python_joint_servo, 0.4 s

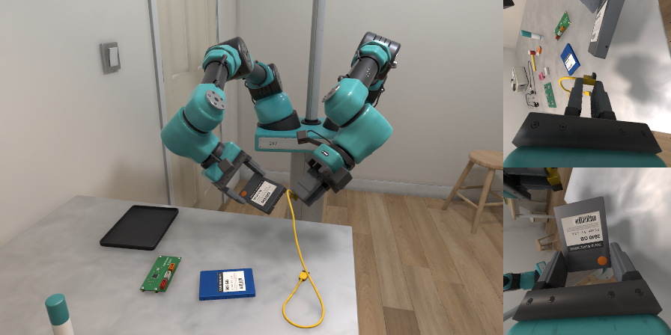R joints 4 66 40 27 83 -44, 800 -205 103, -9 73 -68, 55 -53 -64, 69. L joints -17 71 42 26 41 -140, 870 -84 120, 35 -67 -66, -53 44 -73, 17. Camera 1545 -139 462, -92 -7 -39, -8 100 0
right.servo_j([0.067, 1.147, 0.691, 0.464, 1.453, -0.765])
right.gripper.move(0.069)
left.servo_j([-0.292, 1.242, 0.738, 0.445, 0.724, -2.442])
left.gripper.move(0.017)

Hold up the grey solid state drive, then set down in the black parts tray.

right.servo_j([0.066, 1.130, 0.713, 0.475, 1.460, -0.757])
right.gripper.move(0.059)
left.servo_j([-0.299, 1.234, 0.760, 0.483, 0.714, -2.553])
left.gripper.move(0.000)
